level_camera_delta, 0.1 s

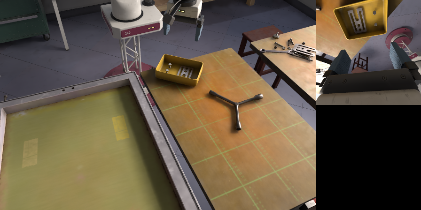R 79 456 715, 0 100 0, -94 0 34, 94. Camera 602, 0 75 66, 100 0 0

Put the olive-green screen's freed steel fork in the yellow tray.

done
